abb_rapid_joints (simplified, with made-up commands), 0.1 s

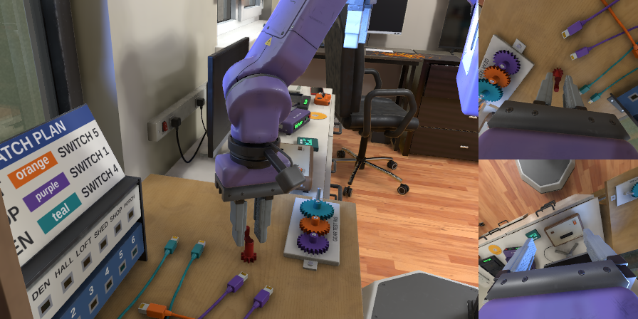R joints 141 9 69 103 113 87 -129, 356 48 977, 0 0 -100, 0 100 0, 94. L joints 141 24 -33 105 17 -36 -84, 391 518 745, 0 0 -100, 73 68 0, 24. Torso joints 624. Camera 208 957 1080, 38 -83 -41, -90 -43 3
T_ROB_R: MoveAbsJ [141.0,9.4,68.9,103.4,113.2,87.3,-128.8], v10, fine, tool0;
T_ROB_R: g_MoveTo 94.0;
T_ROB_L: MoveAbsJ [141.2,24.1,-32.5,104.8,17.2,-36.1,-84.1], v10, fine, tool0;
T_ROB_L: g_MoveTo 23.6;
Set_torso [624.4];

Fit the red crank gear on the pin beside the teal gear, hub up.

T_ROB_R: MoveAbsJ [141.1,9.4,68.9,103.4,113.2,87.3,-128.8], v10, fine, tool0;
T_ROB_L: MoveAbsJ [138.9,25.5,-31.3,104.2,16.6,-33.6,-84.9], v100, fine, tool0;
T_ROB_L: g_MoveTo 17.1;
